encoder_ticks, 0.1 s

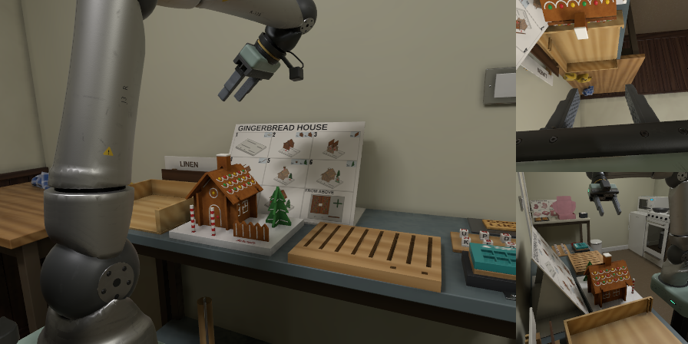R joints 6 6 -13 87 47 102 74, 458 32 343, -1 74 -67, -100 -1 0, 60. Torso joints 400. Base. Camera -212 -390 299, 87 47 -18, 47 -88 -4
2117,2121,1901,3033,2584,3213,2893,60,400,0,0,2048

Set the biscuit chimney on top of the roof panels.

done
